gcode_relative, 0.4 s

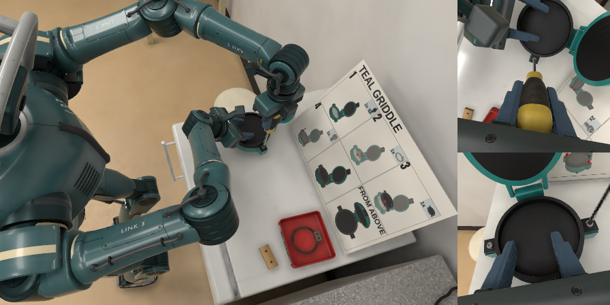R 519 96 909, 69 21 -69, 29 -96 0, 45. L 562 27 1048, 0 -1 -100, 93 38 0, 29. Base. Camera 328 -354 1743, 14 41 -90, 97 -23 4

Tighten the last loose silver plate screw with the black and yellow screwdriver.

T2 G91 G1 X-5.5 Y0.3 Z-0.1 A0.2 B-0.4 C-49.4 S0.4
